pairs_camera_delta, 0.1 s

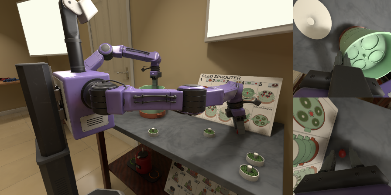R 470 160 721, 29 93 20, -24 28 -93, 42. L 62 -72 1049, 2 98 21, -35 20 -92, 7. Base. Camera 396, -4 -96 -28

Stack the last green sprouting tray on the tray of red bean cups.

R: position x=+0 y=+0 z=+0 | L: position x=+0 y=+2 z=+1 rotation rx=-0.2 ry=+0.0 rz=+0.1 grip=-7 | base forward=+0 left=+0 turn_left=+0.0
